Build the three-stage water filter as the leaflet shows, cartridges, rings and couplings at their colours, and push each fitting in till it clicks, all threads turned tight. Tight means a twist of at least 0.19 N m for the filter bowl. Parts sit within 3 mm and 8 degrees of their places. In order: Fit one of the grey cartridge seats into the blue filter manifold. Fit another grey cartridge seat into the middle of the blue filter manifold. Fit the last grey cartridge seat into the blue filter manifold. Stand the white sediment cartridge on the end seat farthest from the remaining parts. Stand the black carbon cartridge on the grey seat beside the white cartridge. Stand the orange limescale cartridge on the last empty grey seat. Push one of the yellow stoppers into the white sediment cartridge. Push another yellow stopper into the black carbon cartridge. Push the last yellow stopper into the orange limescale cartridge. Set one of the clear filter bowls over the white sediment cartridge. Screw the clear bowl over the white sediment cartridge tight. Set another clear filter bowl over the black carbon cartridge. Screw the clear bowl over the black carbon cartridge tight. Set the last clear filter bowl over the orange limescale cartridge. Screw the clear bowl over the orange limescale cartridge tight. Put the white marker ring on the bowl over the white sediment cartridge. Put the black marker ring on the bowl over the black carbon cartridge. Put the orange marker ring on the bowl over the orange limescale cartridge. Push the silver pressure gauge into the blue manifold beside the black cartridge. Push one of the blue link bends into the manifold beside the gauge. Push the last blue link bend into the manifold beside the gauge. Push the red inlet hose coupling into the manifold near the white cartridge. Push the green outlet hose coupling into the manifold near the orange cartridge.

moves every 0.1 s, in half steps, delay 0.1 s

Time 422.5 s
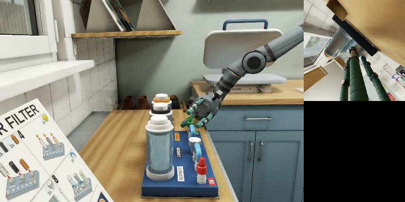C514 R533568459452501412510599495047e604522512

R542424526
R542416514e494394539
R541418510
R538424512
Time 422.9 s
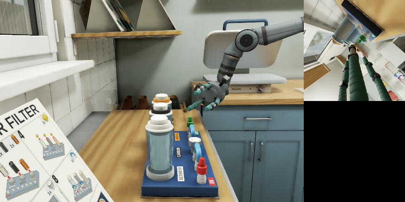C514 R541553466451500413511599494060e600500522

R526446508
R514470501
R507486500
R504492502
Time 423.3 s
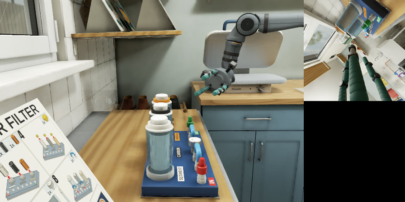C514 R547541468452500412511599494060e602486526

R501496502498500501500
R500498500
hold
hold
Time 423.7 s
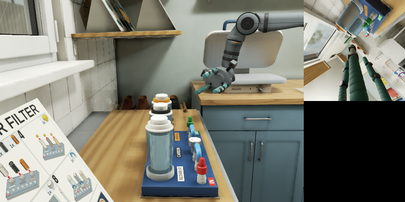C514 R547540468452499412510599493060e602486526

hold
hold
hold
hold
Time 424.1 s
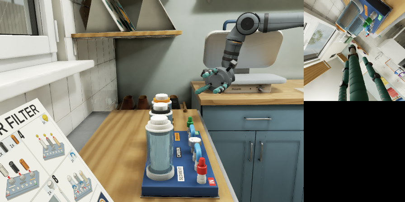C514 R547540468452499412510599493060e602486526

hold
hold
hold
hold
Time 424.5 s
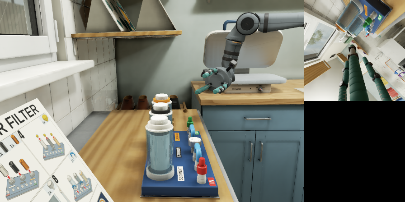C514 R547540468452499412510599493060e602486526

done
